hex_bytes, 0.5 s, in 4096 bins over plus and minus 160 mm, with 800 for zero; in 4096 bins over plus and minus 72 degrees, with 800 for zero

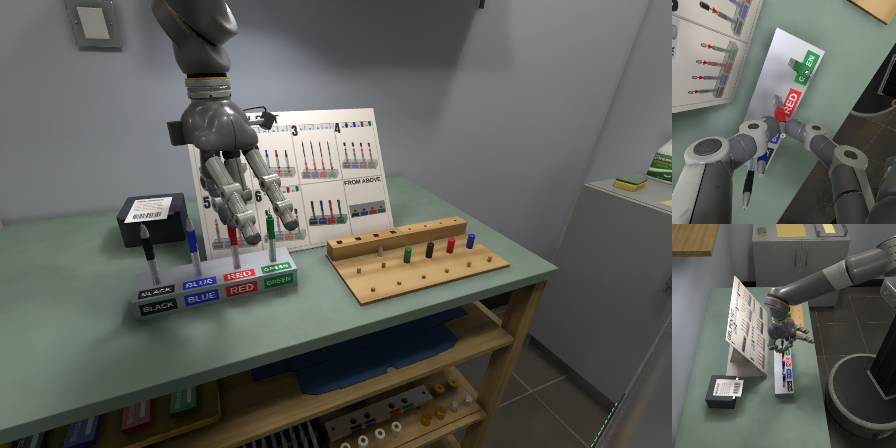R -165 243 496, 6 100 -6, 68 -9 -73, 5, tips 0 -17 176, 30 125 157, 0 11 177, -30 125 157. Camera 389, 1 46 89, 100 -3 0

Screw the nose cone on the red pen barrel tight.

7F37FD7FC8007BFAE6FFF800800800800800800800800800800800800
